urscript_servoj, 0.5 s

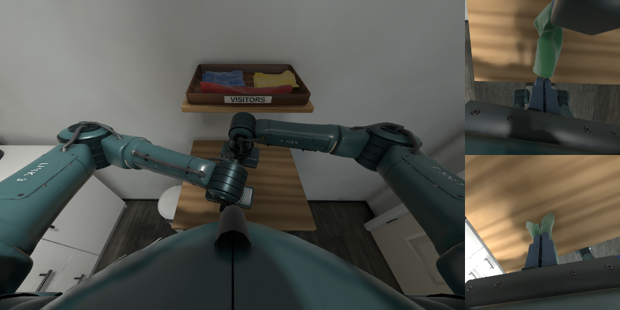R joints 74 20 -86 101 -112 89 92, 430 -20 155, 12 2 -99, -20 -98 -5, 2. L joints 75 16 -97 125 57 -94 97, 318 5 155, 28 -1 -96, -20 -98 -4, 1. Torso joints 430. Base. Head 0 48. Camera 108 0 596, 67 0 -74, 0 -100 0
servoj([1.2846, 0.3508, -1.5083, 1.7644, -1.9570, 1.5452, 1.6117]) # right
rq_move(250) # right
servoj([1.3087, 0.2852, -1.6872, 2.1772, 0.9871, -1.6383, 1.6974]) # left
rq_move(252) # left
set_torso([0.430])
set_base([0.000, 0.000, 0.0000])
set_head([0.0011, 0.8375])

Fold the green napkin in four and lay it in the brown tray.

servoj([1.2851, 0.3531, -1.5075, 1.7725, -1.9620, 1.5460, 1.6227]) # right
rq_move(248) # right
servoj([1.3103, 0.2849, -1.6850, 2.1812, 0.9919, -1.6413, 1.6966]) # left
rq_move(249) # left
set_base([0.000, 0.000, -0.0001])
set_head([0.0034, 0.8361])
